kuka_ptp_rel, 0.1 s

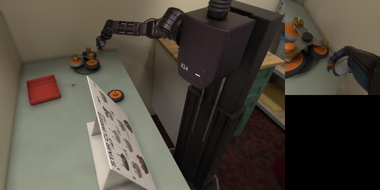R joints -47 48 61 71 40 -56 39, 101 -727 96, 0 0 -100, 10 -99 0, 6, tips 14 30 104, 20 48 105, 5 47 105, -8 36 47, -18 35 43. Torso joints 753. Base. Camera 629 371 746, -47 -60 -65, -80 61 2

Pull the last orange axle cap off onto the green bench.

PTP_REL {A1 1.23, A2 -1.33, A3 -1.54, A4 -1.19, A5 -0.89, A6 2.15, A7 -0.38}
GRIP(0.0)
